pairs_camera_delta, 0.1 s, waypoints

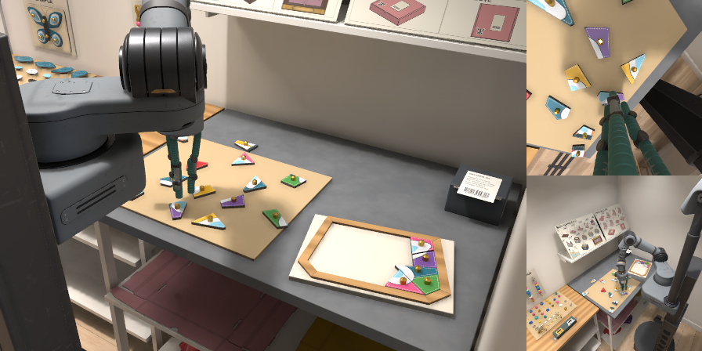R -179 28 1129, -3 91 41, 74 30 -60, 24. Base. Camera 666, 1 -86 -50

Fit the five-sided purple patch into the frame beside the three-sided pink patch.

position x=-15 y=+14 z=+14 rotation rx=-0.3 ry=-1.3 rz=+0.3 | base forward=+0 left=+0 turn_left=+0.0
